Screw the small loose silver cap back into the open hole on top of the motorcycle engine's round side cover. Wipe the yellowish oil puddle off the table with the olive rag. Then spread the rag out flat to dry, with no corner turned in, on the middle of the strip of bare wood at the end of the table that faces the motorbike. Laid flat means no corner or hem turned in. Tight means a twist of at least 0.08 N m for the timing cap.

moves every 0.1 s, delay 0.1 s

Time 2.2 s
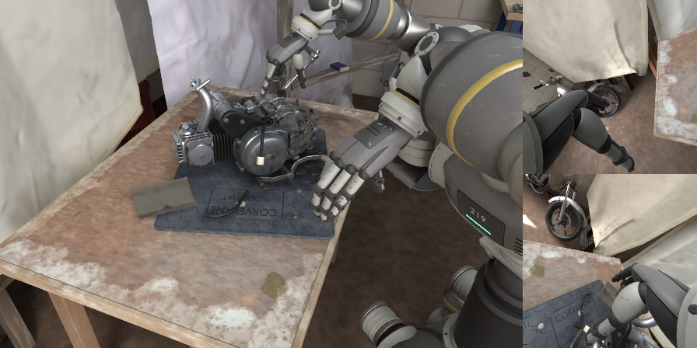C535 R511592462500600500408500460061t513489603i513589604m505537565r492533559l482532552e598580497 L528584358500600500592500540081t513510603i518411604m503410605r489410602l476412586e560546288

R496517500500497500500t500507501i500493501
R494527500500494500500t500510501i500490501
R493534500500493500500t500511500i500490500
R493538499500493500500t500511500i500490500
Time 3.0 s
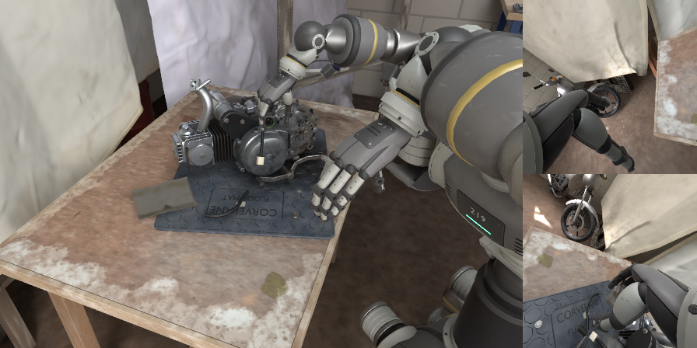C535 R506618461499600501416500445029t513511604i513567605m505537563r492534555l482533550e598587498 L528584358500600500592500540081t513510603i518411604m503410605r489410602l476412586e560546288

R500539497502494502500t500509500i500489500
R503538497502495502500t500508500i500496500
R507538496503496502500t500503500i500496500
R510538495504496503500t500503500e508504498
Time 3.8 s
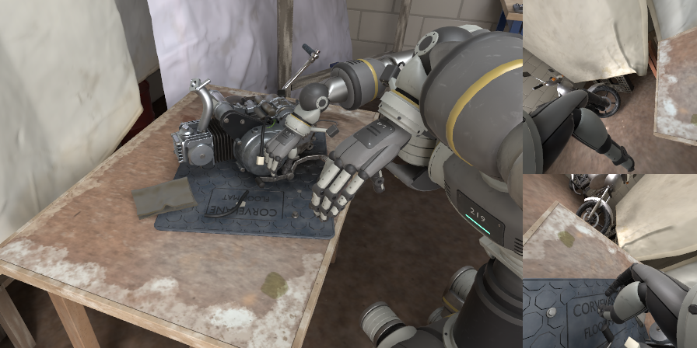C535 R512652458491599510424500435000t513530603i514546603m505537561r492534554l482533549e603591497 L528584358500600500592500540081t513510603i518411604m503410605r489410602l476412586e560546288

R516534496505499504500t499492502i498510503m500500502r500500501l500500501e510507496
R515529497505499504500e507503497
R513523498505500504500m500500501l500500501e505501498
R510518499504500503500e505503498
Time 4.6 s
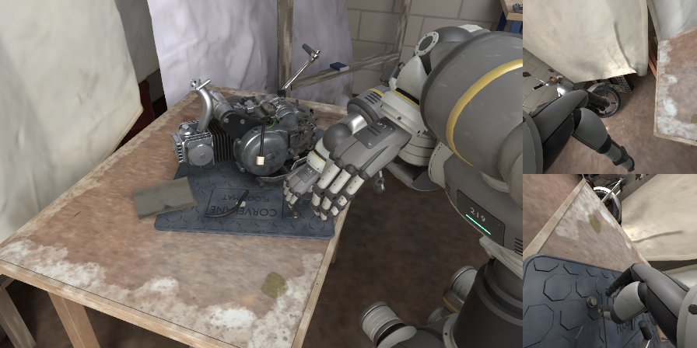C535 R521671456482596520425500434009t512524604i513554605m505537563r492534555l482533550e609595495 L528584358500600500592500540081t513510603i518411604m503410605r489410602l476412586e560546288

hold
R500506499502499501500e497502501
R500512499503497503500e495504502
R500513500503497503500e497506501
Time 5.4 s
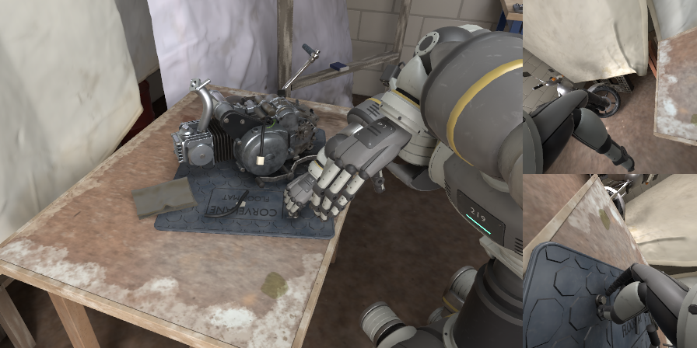C535 R521677456476594526428501430010t512524604i513555605m505537563r492534555l482533550e607599495 L528584358500600500592500540081t513510603i518411604m503410605r489410602l476412586e560546288

hold
hold
hold
hold
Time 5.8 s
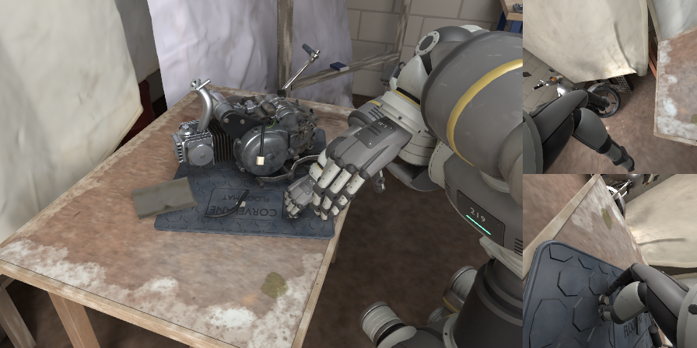C535 R521678456475593526428500430010t512524604i513555605m505537563r492534555l482533550e607599495 L528584358500600500592500540081t513510603i518411604m503410605r489410602l476412586e560546288

Rt500501500i500499500
Rt500504500i500496500
hold
Rt500504500i500495500
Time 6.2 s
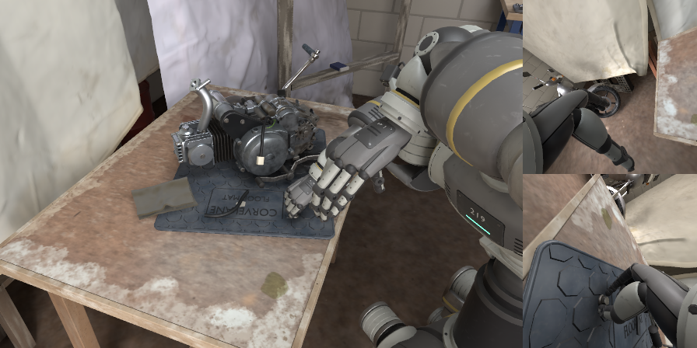C535 R521678456475593526428500430007t512525604i513553605m505537562r492534555l482533550e607599495 L528584358500600500592500540081t513510603i518411604m503410605r489410602l476412586e560546288

Rt500504500i501495500
Rt500499500i500497500
Rt501504499i501495498m500500499
Rt501507498i501492497m500500497r500500498l500500498
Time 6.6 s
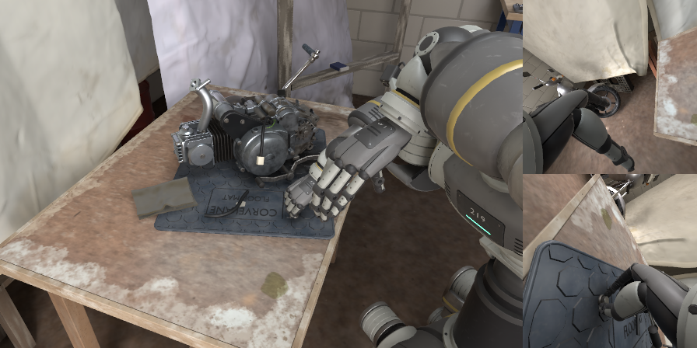C535 R521677456475593526428500430005t512527605i513551606m505537562r492534555l482533550e607599495 L528584358500600500592500540081t513510603i518411604m503410605r489410602l476412586e560546288

R499500501
R497496501t501508498i501492498m500500497r500500497l501500498
R493492502m500500497l501501498e489488505
R488485502t500504499i500496499r500500498e482480507
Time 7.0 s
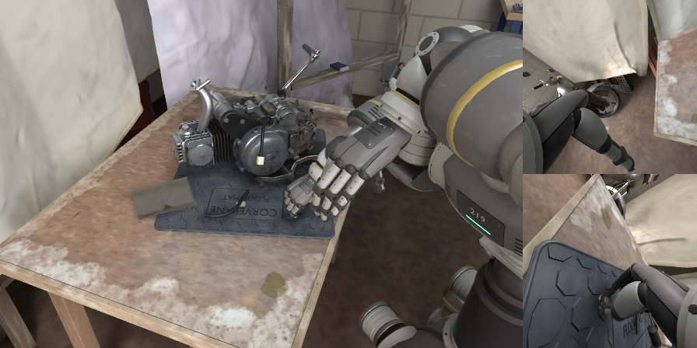C535 R521677456475593526428500430002t513528604i513549605m505537560r492534553l482533548e607598496 L528584358500600500592500540081t513510603i518411604m503410605r489410602l476412586e560546288

R483478503500499500500m500500497r500500498l500500498e480476506
R478468506500498500500m500500499r500501498l500500499e479465504
R476460509500497500500e476452501
R479460510500496500500e478448496
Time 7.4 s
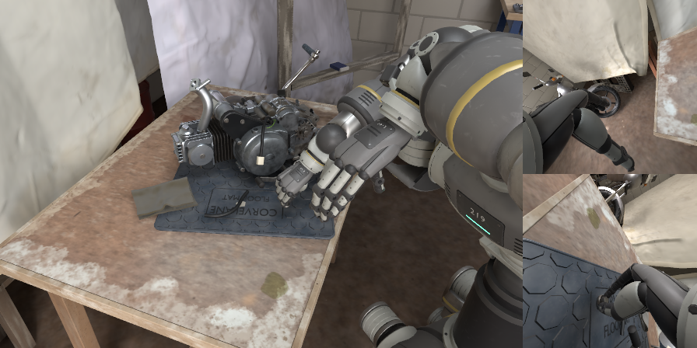C535 R512665458475594525430500429003t512528604i513549605m505537557r492534551l482534546e595581498 L527584358500600500592500540081t513510603i518411604m503410605r489410602l476412586e560546288

R483464511500495500500e483451491
R485467510500495501500i501496499e487456488
R485470510500496501500e495471490
R487472510500496501500t501504499e508498498
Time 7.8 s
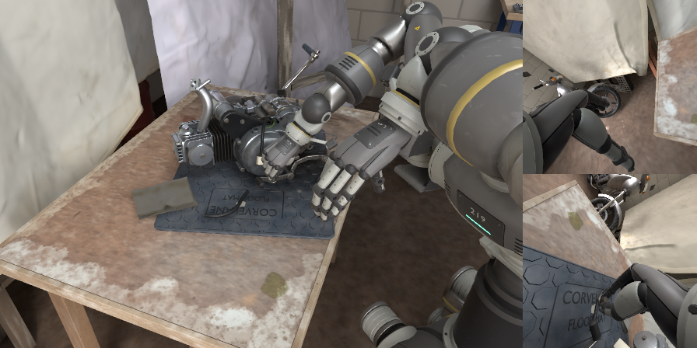C535 R505651462474594524435501424003t512528604i513549605m505537557r492535550l482534546e590565495 L528584358500600500592500540081t513510603i518411604m503410605r489410602l476412586e560546288

R488473510500496500500e515517504
R487469517500494500500
R486464526500492500500
R489465535499491500500
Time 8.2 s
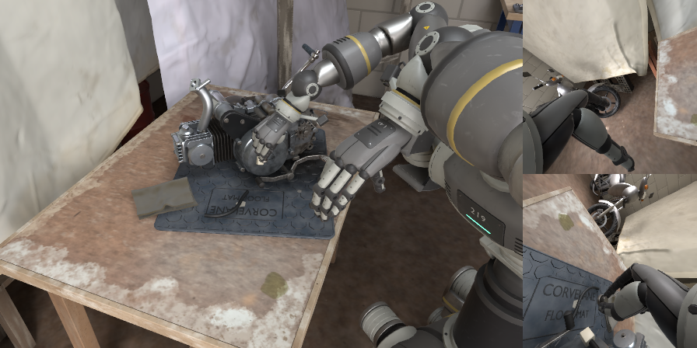C535 R499636469471593522441501419003t513528604i514549605m505537557r492535550l482534546e596572496 L528584358500600500592500540081t513510603i518411604m503410605r489410602l476412586e560546288

R493471542499490500500
R496479543500491500500
R497486540501492500500
R498497533500494500500
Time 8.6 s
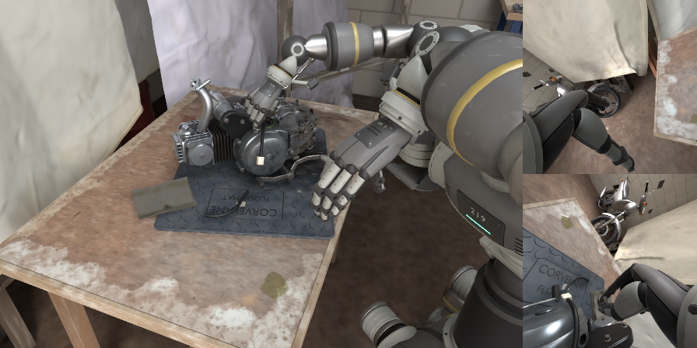C535 R496625484469593517452500412003t513528604i514549605m505537557r492535550l482534546e596579498 L528584358500600500592500540081t513510603i518411604m503410605r489410602l476412586e560546288

R498508524500496500500
R498514514
R498514507
R499509503
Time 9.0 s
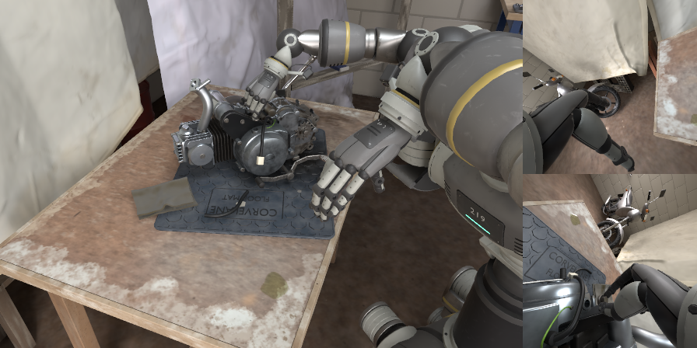C535 R495628496467593515458500409003t513528604i514549605m505537557r492535550l482534546e593584499 L528584358500600500592500540081t513510603i518411604m503410605r489410602l476412586e560546288

hold
R500501499
hold
R500500500
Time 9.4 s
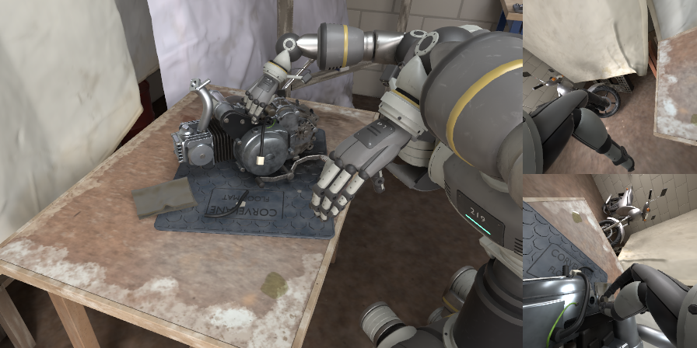C535 R495629496467593515458500409003t513528604i514549605m505537557r492535550l482534546e593584499 L528584358500600500592500540081t513510603i518411604m503410605r489410602l476412586e560546288

hold
R500502500t500505499i500495499
R500507500
R501511500
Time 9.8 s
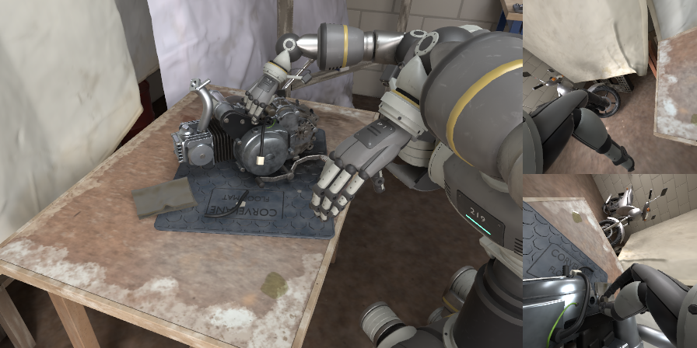C535 R495630496468593515457500409003t513528604i514549606m505537557r492535550l482534546e593585499 L528584358500600500592500540081t513510603i518411604m503410605r489410602l476412586e560546288

R501510500t501506499i501494498
R500507500500504500500
R500504500500515500500
R499502500500526499500t501507498i501494498
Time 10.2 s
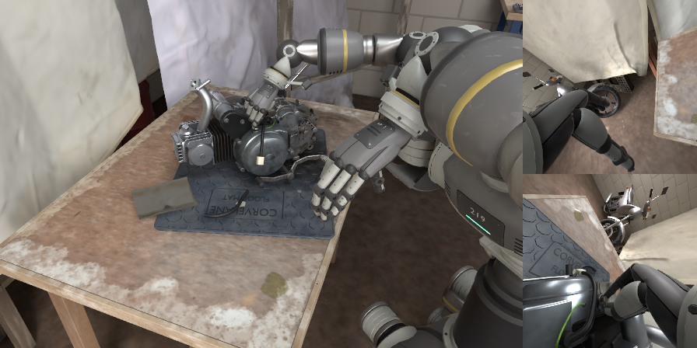C535 R495633496468593516456500410002t513528605i513549605m505537557r492535550l482534546e593585499 L528584358500600500592500540081t513510603i518411604m503410605r489410602l476412586e560546288

R499502500501534499500t501508498i501492498m500500499r500501499l500500499
R498502500501535500500t502510497i501491497m500500498r500501498
R499502500500526501500i502489496l500501498e490449486
R499502500500518500500t502511496i502488495m500500498r500501498
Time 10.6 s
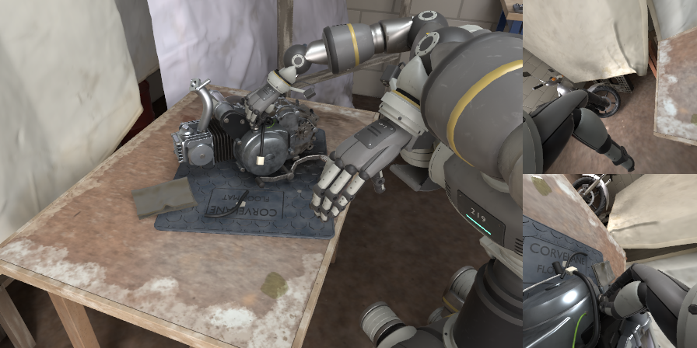C535 R495633496480593530418501443002t512529605i513549606m505537556r492535549l482534545e594564494 L528584358500600500592500540081t513510603i518411604m503410605r489410602l476412586e560546288

R499502501500516500500t502512496m500500498e483463486
R500502501500515500500r500501498l500501499e481467485
R500502500500515500500m500501498e480469484
R500502500499516499500e487485492
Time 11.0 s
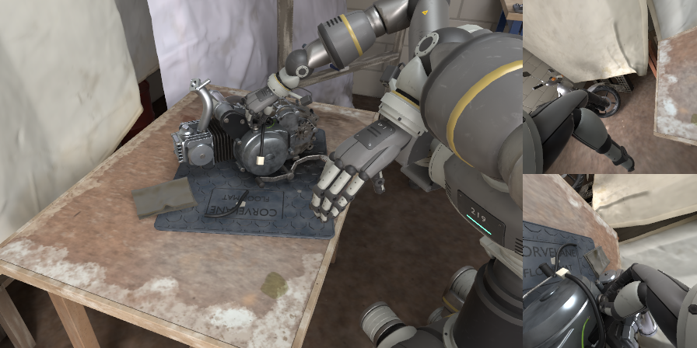C535 R495634496487593534407500463001t512529604i513549605m505537554r492536547l482535543e586549487 L528584358500600500592500540081t513510603i518411604m503410605r489410602l476412586e560546288

R500502500499518499500
R499502500500520500500
R499502500501521500500
R499502500500516500500
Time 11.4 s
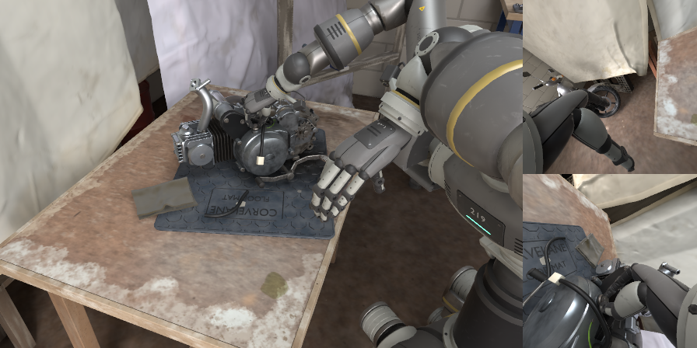C535 R495634496495593535401500486002t512529604i513549605m505538552r492537547l482536543e587552489 L528584358500600500592500540081t513510603i518411604m503410605r489410602l476412586e560546288

R499502500500507500500
R500502500
hold
Rt504512496i502489496
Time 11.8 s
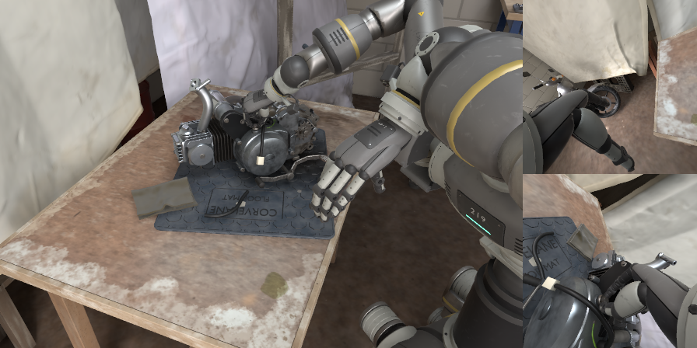C535 R495634496500593536400500499002t512529604i513548605m505538552r492537547l482536543e587556491 L528584358500600500592500540081t513510603i518411604m503410605r489410602l476412586e560546288

R500501500t502506499i501495499
Rt499500500i500501500
R500501500500499500500t500499500
R500501500500498500500
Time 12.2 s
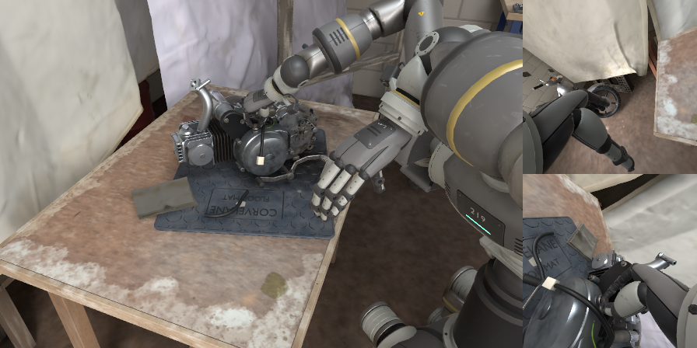C535 R495633496500593536400500499003t512528605i513549605m505538552r492537547l482536543e587555491 L528584358500600500592500540081t513510603i518411604m503410605r489410602l476412586e560546288

R500500501500497500500t501499500i500501500
R500500501500497500500t500499500i499502500
R501501500500494500500t500497500i499504500
R501501500500489499500t500496500
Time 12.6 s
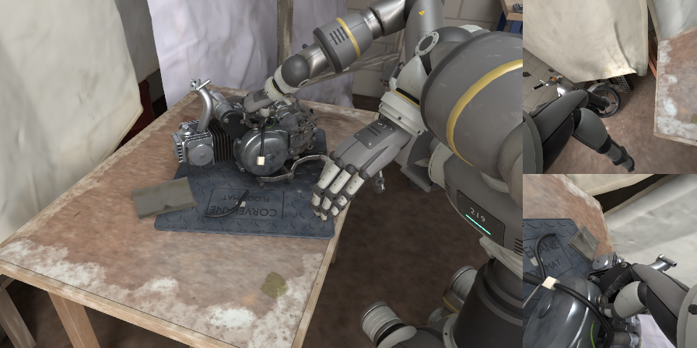C535 R495633496498593536400500495005t512527605i513550605m505538552r492537547l482536543e587555491 L528584358500600500592500540081t513510603i518411604m503410605r489410602l476412586e560546288

R501500501500487499500e498488493
R501500501500486500500t499496500
R501500500500485500500m500500502r500500502l500500502e493484491
R501500501500486500500t499497500m500498504r500498505l501498504e499495497
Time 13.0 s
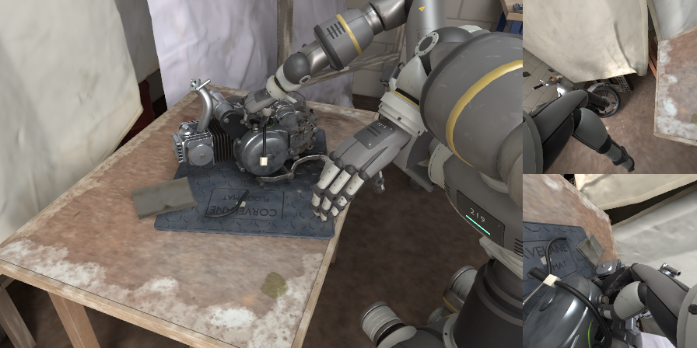C535 R495634496492593535403501474009t513525604i513554605m505538552r492537547l482536543e585548487 L528584358500600500592500540081t513510603i518411604m503410605r489410602l476412586e560546288

R501500502500485501500m500499505r500497505l501497504
R501500502500482500500m500499507r500498505l501498504
R501501501500480500500r500500503l500500502
R501501500500480500500m500500504r500500503l500500502
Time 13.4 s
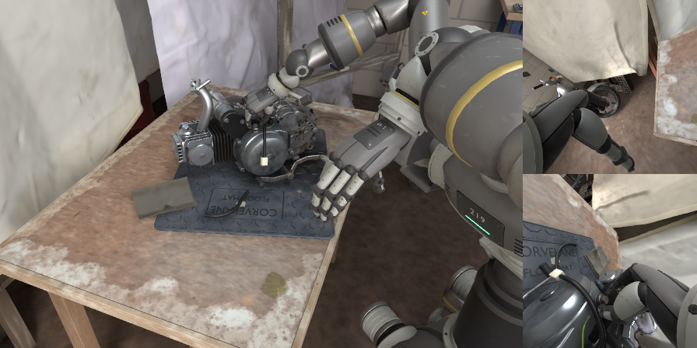C535 R495633496484593532411500455009t513524604i513554605m506537557r492534552l482533547e591557491 L528584358500600500592500540081t513510603i518411604m503410605r489410602l476412586e560546288

R501500500500477500500
R501500501500469499500m500500502l500500501
R501500502500464500500t500501500l500500501
R500500501500476501500
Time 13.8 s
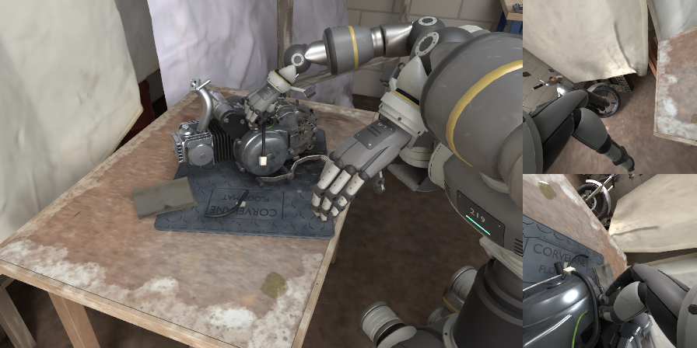C535 R495634496474594524433500426011t512522604i513554605m506536561r492534555l482533549e596579497 L528584358500600500592500540081t513510603i518411604m503410605r489410602l476412586e560546288

Rt499502500
hold
hold
hold
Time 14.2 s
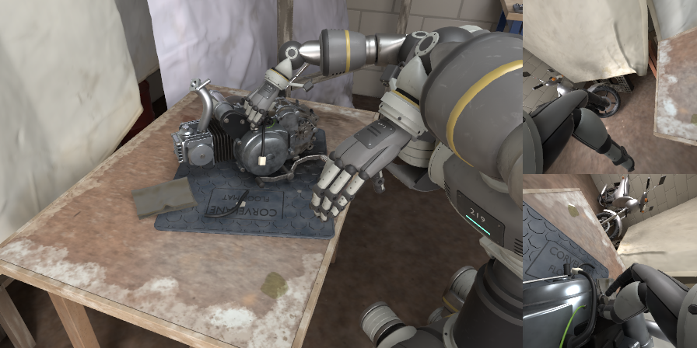C535 R495634496469593518450500413008t513525604i513554605m506536562r492534555l482533550e594585499 L528584358500600500592500540081t513510603i518411604m503410605r489410602l476412586e560546288

hold
Rt499503500i500497500
R499500500t500504500i501496500
Rt500504500i501496500
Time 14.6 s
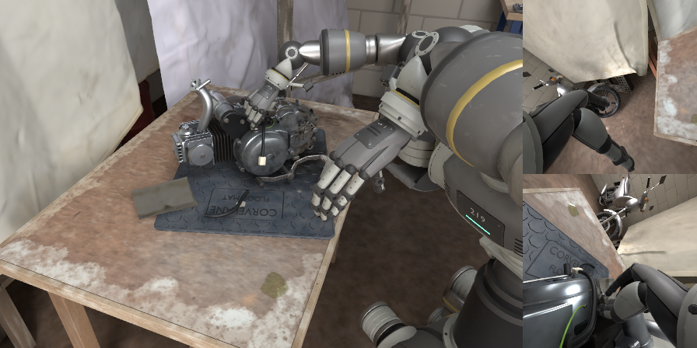C535 R495634496469593518450500413006t512526604i513553605m506536562r492534555l482533550e594585499 L528584358500600500592500540081t513510603i518411604m503410605r489410602l476412586e560546288

Rt500502500i500495500
Rt500501500i500498500
Rt500505498i500496498m500500499
Rt501509497i501493497m500500497r500500498l500500498
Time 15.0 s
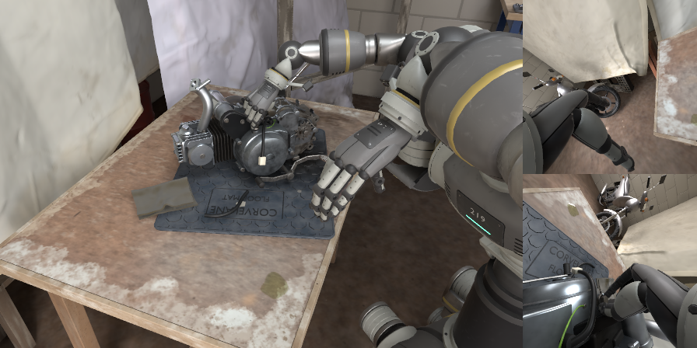C535 R495633496469593518450500414004t512527605i513550606m506536563r492534555l482533550e594585499 L528584358500600500592500540081t513510603i518411604m503410605r489410602l476412586e560546288

Rl501500498
R500500500500511500500t501507498i501495498m500500497r500500497
R499501499500529499500i501495499m500500497l501500498
R499501499501535499500r500500498
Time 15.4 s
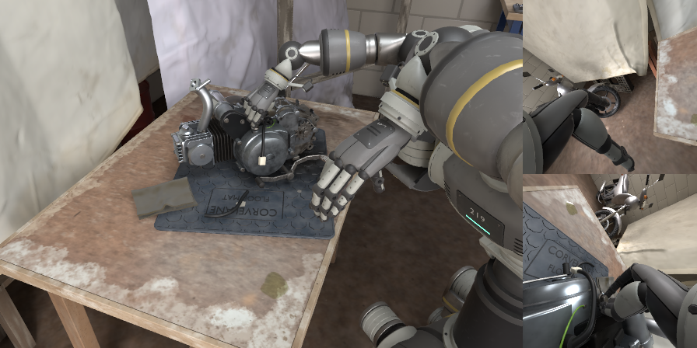C535 R495634496472594522439500421002t512529604i513550605m506537559r492534553l483533548e596579498 L528584358500600500592500540081t513510603i518411604m503410605r489410602l476412586e560546288

R499500499500528500500i501493498m500500497r500500498l500500498e495451488
R499501499500521501500t501508498i501491497r500500498l500500498
R499500499500519501500t501510497i501490497m500500497r500500498e484456485
R499500499500519500500t501508498i501492498r500500498l500500498e480459483
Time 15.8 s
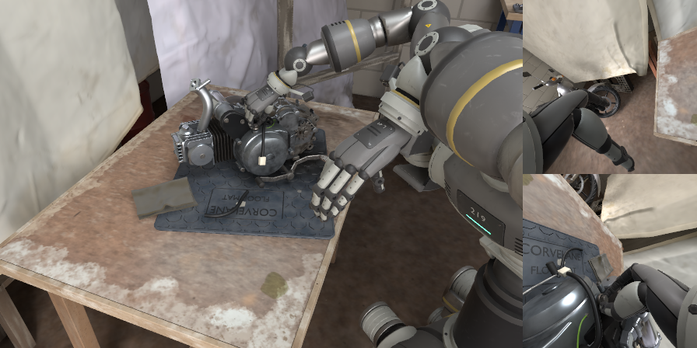C535 R495634496483593532413501451002t512529604i513549605m506537556r492534550l482533546e592558492 L528584358500600500592500540081t513510603i518411604m503410605r489410602l476412586e560546288

R499501499500518500500t502510497i502491497m500500498l500501498e481469486
R499501499499517500500t502506498i501495498m500501498r499501499l500501499e491490495
R499501499499518500500t503508498i501495498m500501499e503512507
R499501500500518500500t503509498i501493498l500501500e508525513
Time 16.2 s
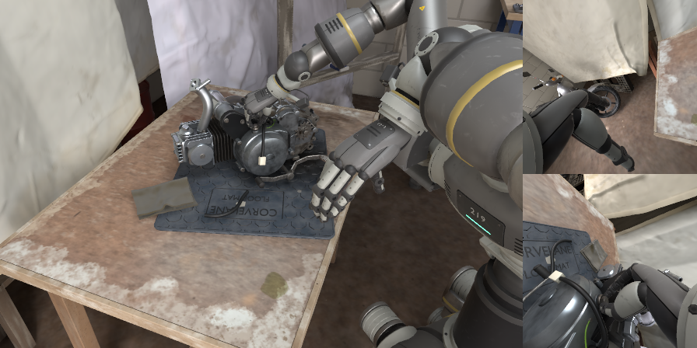C535 R495634496491593535404501472002t511528604i514549605m506537554r492534549l482534544e587551488 L528584358500600500592500540081t513510603i518411604m503410605r489410602l476412586e560546288

R499501500500518500500t503511497i501491497r500501499l500501499e505526513
R499500499500516500500t504513496i502489497
Rt504514495i502488495m500500499
Rt504515495i502487495r500501499
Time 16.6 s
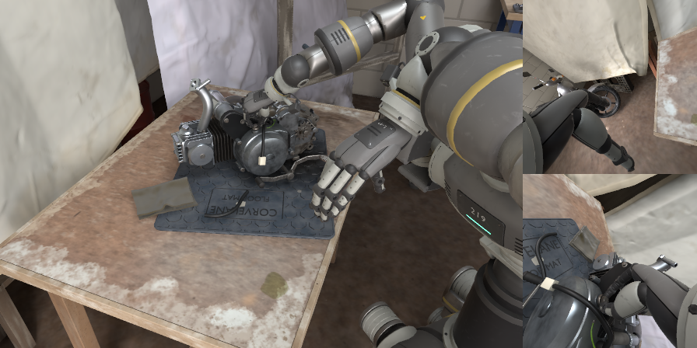C535 R495634496500593536400500499002t511529604i514549605m506538553r492535548l482535543e588560493 L528584358500600500592500540081t513510603i518411604m503410605r489410602l476412586e560546288

hold
Ri502488495
Rt502509497i501493497
Rt500502500i500499500
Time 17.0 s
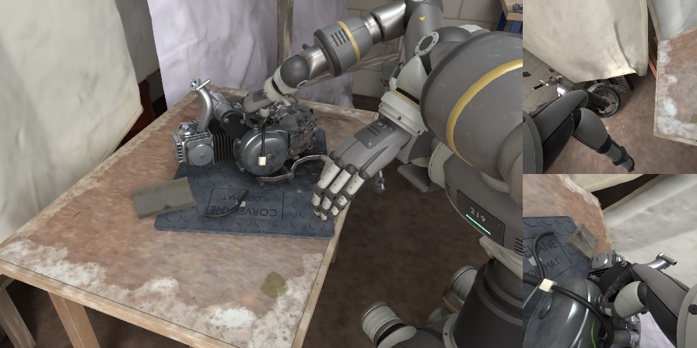C535 R495634496500593536400500499002t512529604i513548605m506538552r492536547l482535543e588560493 L528584358500600500592500540081t513510603i518411604m503410605r489410602l476412586e560546288

R500500500500499500500t500499500i500501500
R500500500500498500500
R500501500500498500500t501499500i500501500
R500501500500498500500i500501500
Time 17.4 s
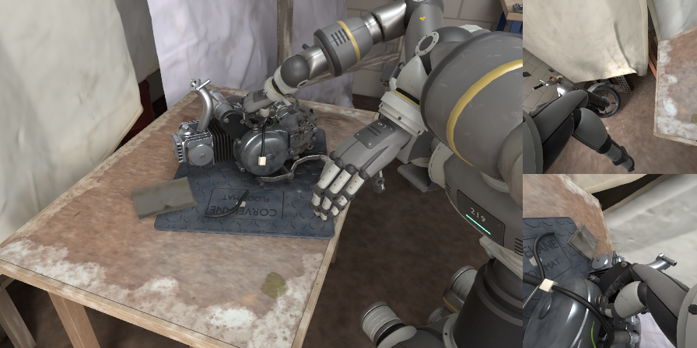C535 R495634496499593536400500497004t511527605i513550605m506538552r492536547l482535543e589560493 L528584358500600500592500540081t513510603i518411604m503410605r489410602l476412586e560546288

R500500500500495500500t501497500i500503500
R501500500500489500500i500503500
R501501501499485499500
R502501501499483499500t500498499i499500500e494478489
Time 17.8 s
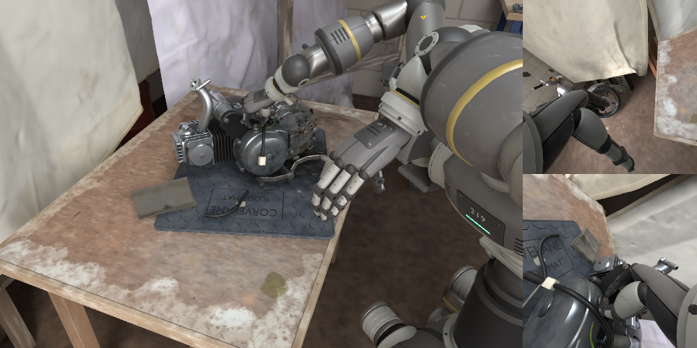C535 R495634496495593536401500485007t512525605i513553605m506538552r492536547l482535543e589556491 L528584358500600500592500540081t513510603i518411604m503410605r489410602l476412586e560546288

R501500501500483500500i500499500
R501499502501483501500e505502501
R501500502500481501500t499497500i500501500m500500503r500498502l500499501
R501500501500479500500t500498501m500499504r500497503l500498505
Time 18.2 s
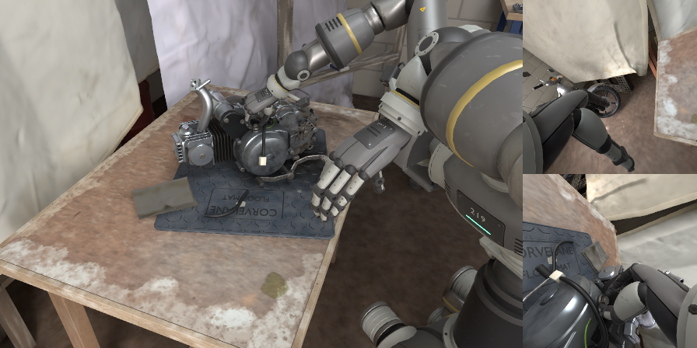C535 R495634496488593534407501464008t512525604i513552605m506538552r492536547l482535543e588553489 L527584358500600500592500540081t513510603i518411604m503410605r489410602l476412586e560546288

R501501500500477500500m499499507r500499505l500499504
R501501500500474500500m499500504r500500503
R501500501500466499500m500500503r500499503l500500501
R501500502500465500500t501501500m500500502r500500502l500500501e492547510
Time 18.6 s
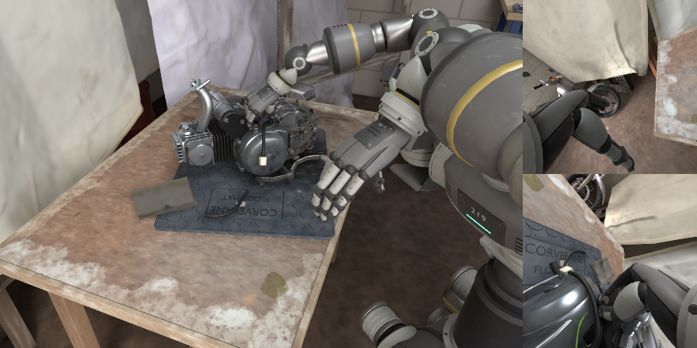C535 R495634496475594525429500430010t512523604i513554605m505537558r492534552l482534547e596579498 L528584358500600500592500540081t513510603i518411604m503410605r489410602l476412586e560546288

R500500501500478501500m500500502r500500502
Rt499501500m500500502r500500502l500500501
Rm500500502r500500502l500500501
Rm500500502
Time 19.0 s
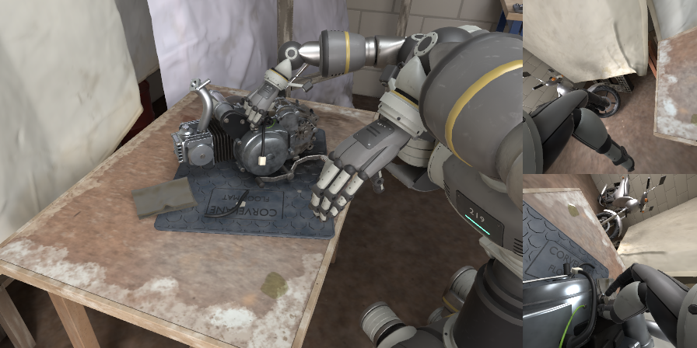C535 R495634496469593518450500413008t513524604i513554605m505536561r492533554l481533548e594586499 L528584358500600500592500540081t513510603i518411604m503410605r489410602l476412586e560546288

Rl501499502
hold
Rl501500501
R499501501
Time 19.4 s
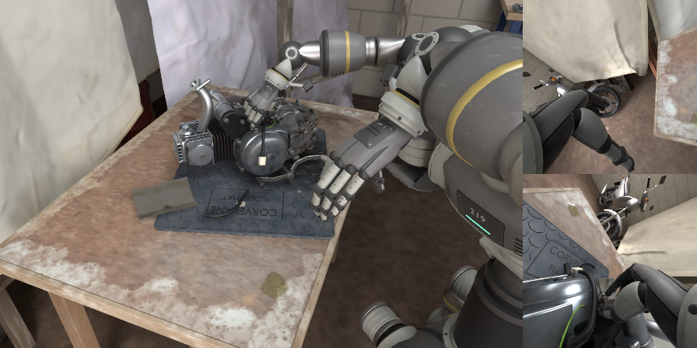C535 R495634496469593518450500413008t513525604i513554605m505536562r492533555l482533550e594586499 L528584358500600500592500540081t513510603i518411604m503410605r489410602l476412586e560546288

Rt498499500
hold
Rt498498500
Ri500501500
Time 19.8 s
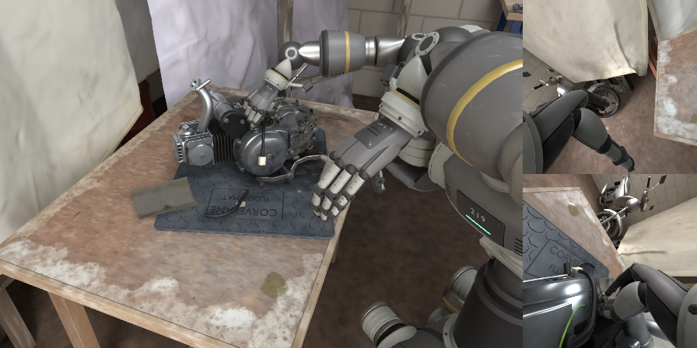C535 R495634496469593518450500413007t514526604i513554605m505536562r492533555l482533550e594586499 L528584358500600500592500540081t513510603i518411604m503410605r489410602l476412586e560546288

Rt499503500i500497500
R500500500
Ri500496500
Rt499498500i500496500
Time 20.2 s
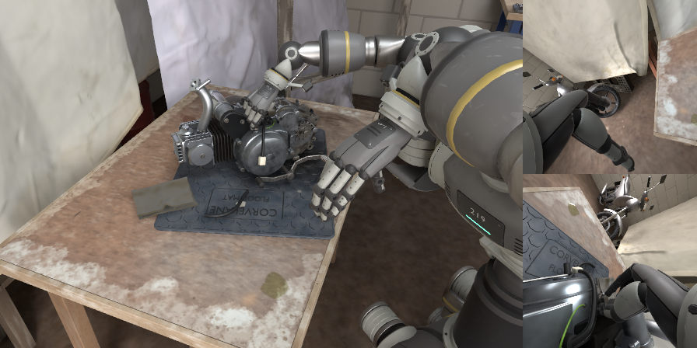C535 R495634496469593518450500414005t513527604i513553605m505536562r492533555l482533550e594586499 L528584358500600500592500540081t513510603i518411604m503410605r489410602l476412586e560546288

Rt500501500i500499500
Rt500506498i501495498m500500499r500500499l500500499
Rt501508498i501495498m500500497r500500498l500500498
Rr500500497
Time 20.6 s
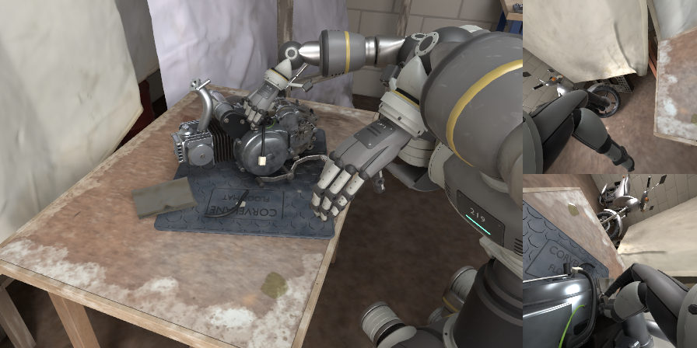C535 R495634496469593518450500413004t513527604i513551605m505536562r492533555l482533550e594586499 L528584358500600500592500540081t513510603i518411604m503410605r489410602l476412586e560546288

R500501500500512499500i501495499m500500497l500500498
R499501499500530499500m500500497r500500498l500500498
R499501498500535500500i501494498r500500498
R499501498500529501500t501507498i501492497m500500497r500500498l500500498
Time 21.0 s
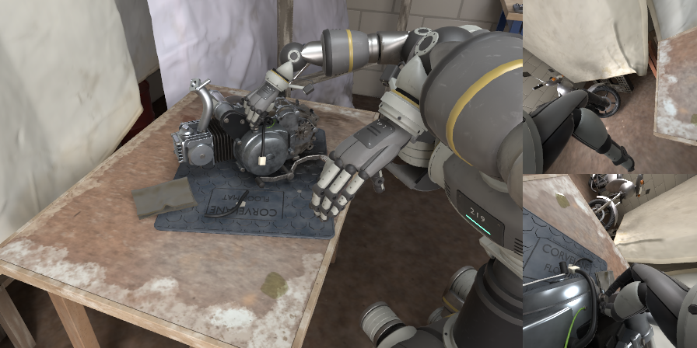C535 R495634496476594526428501431002t512529604i514551605m505537558r492533552l482533547e596575497 L528584358500600500592500540081t513510603i518411604m503410605r489410602l476412586e560546288

R499501499500524500500t502509497i501491497r500500498
R499500499500522500500t502511497i501490497m500500497r500500498l501501498e485457487
R499501499500521500500t503513496i502489496r500501498e486470490
R499501498500521500500t503514496i502488496m500500498l500501498e493491497
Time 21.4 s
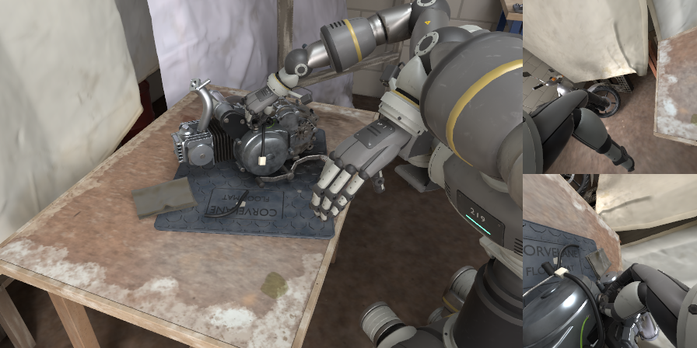C535 R495634496487593533408501461002t512529604i513549605m506537555r492533550l482534545e591558492 L528584358500600500592500540081t513510603i518411604m503410605r489410602l476412586e560546288

R499501499500523500500t504514495m500501498e500513506
R498501499499524500500t504514495r500501499e502528512
R498501499499521500500l500501499e500529512
R499500499500512500500
